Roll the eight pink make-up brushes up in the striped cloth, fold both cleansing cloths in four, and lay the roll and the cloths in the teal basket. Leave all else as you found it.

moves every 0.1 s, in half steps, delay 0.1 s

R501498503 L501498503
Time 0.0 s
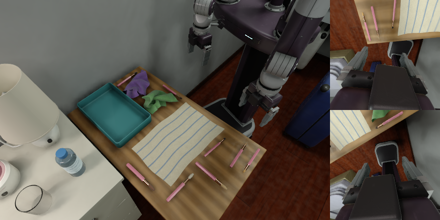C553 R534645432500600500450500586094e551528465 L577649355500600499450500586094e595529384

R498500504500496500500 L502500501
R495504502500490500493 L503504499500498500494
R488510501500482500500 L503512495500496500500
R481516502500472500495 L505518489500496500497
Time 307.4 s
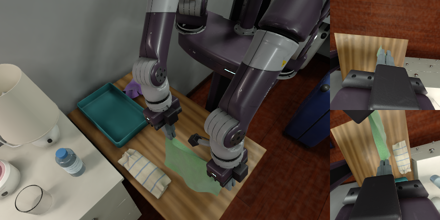C553 R502634326522595480425503433002e506536389 L541640290522595480426503433006e559536340

hold
hold
hold
hold
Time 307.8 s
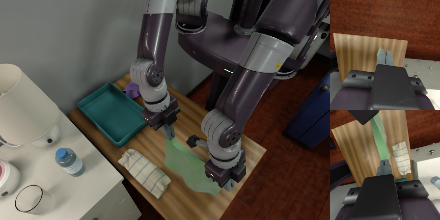C553 R502635326523595479426503433002e505536389 L541641290523595479426503433006e558536340

hold
hold
hold
hold
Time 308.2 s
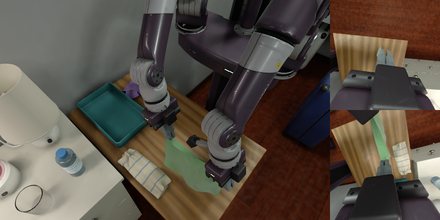C553 R502635326523595479426503433002e505536389 L541641290523595479426503433006e558536340

hold
R503506508 L505506507
R508516515 L512514513
R515526523499498502500 L520524519
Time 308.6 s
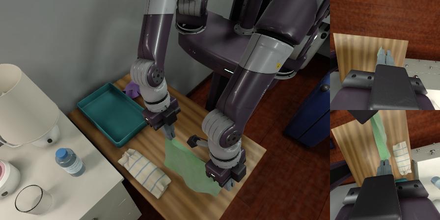C553 R502637327523595479426503433002e506537389 L542643291523595479426503433006e559536340

R521534529 L526532524
R526536533499500502500 L529536530499498502500
R529532535498500504500 L530534533500498504500
R531530536 L531530536500500504500
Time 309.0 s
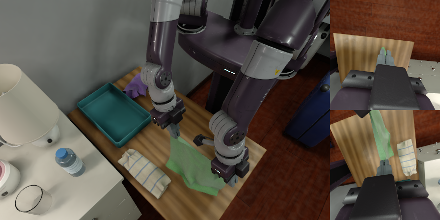C553 R507644333521595478426501432002e508536388 L548650296522595479427502432006e560538340

R532530539500500504500 L533530537498500504500
R530528538 L533528537498500504500
R530528538498500504500 L532528534498500504500
R531528536498500504500 L532528534498500504500
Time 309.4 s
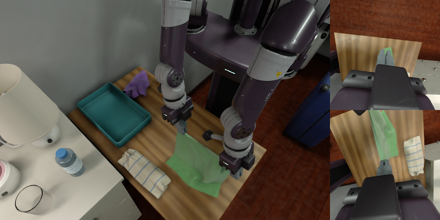C553 R514651341519596478426499432002e511536388 L555657304519596478426499432006e562539342

R531528536500500504500 L531528536
R532528539500500504500 L533528537500500504500
R532526539 L533526537
R531524540500500504500 L534524539500500504500
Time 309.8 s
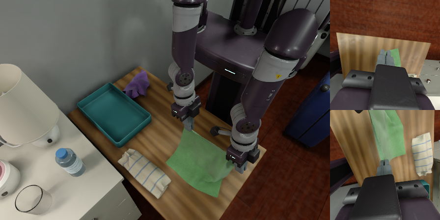C553 R521658348516596477426496433002e516538387 L562663311516596478427497432006e566543345

R533524541500500504500e526514506 L534524539500500504500e514510512
R533524541500500504500 L535524538498500504500
R530524538 L531524536498500504500
R524518532501500503500 L526516529
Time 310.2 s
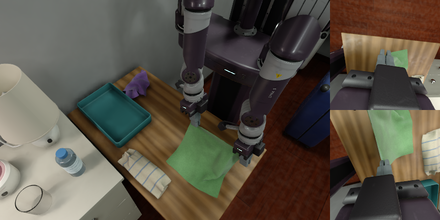C553 R528663355513597477426494433002e522542391 L569669319513597477427494432006e572547349

R517512524 L519510521
R507506513e507504504 L508504511502500501500e513508513
Le509504509
R498500504
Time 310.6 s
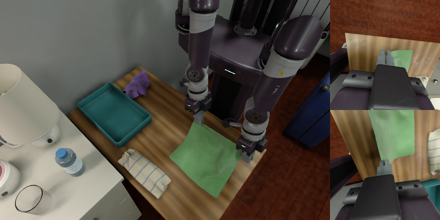C553 R531665358512597477427493432002e524543392 L571671322512597478427494432006e575548352

hold
hold
hold
R494502499501504498500 L496500498501502498500
R490506493504506497500 L490502493502506496500
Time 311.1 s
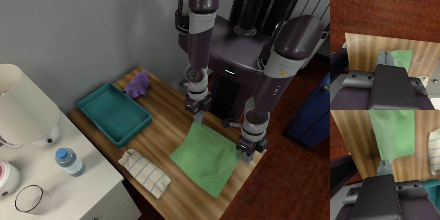C553 R530665358513597478426494433002e524543392 L571671321513597478426494433006e574548352

R483512485507510495500 L481504484505508494500
R475516478509514491500 L475508478509510491500
R472520475510516489500 L473512478510512489500
R472520475511516492500 L473514478509514491500
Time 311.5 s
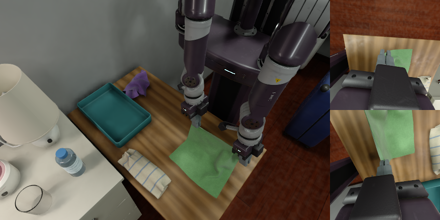C553 R527668354516597482421501439002e518546383 L567672318516597482422501437006e566550343

R475520478510518494500 L475514478510514494500
R475520478510518494500 L477514479509512496500
R476520477510516494500 L479516478509512496500
R476520477510516494500e488518489 L478518478509512496500e467520459
